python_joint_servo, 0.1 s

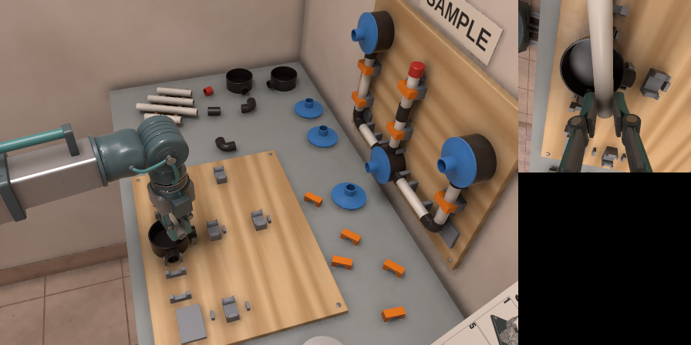R joints -10 88 91 100 0 -88 80, 691 109 936, 0 0 -100, 94 34 0, 18. Torso joints 696. Base. Camera 682 -455 1662, 20 66 -72, 96 -28 1
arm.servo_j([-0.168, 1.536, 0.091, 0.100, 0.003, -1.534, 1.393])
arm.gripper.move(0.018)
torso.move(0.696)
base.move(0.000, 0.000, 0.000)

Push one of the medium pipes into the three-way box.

arm.servo_j([-0.039, 1.533, 0.080, 0.089, 0.003, -1.531, 1.448])
arm.gripper.move(0.008)
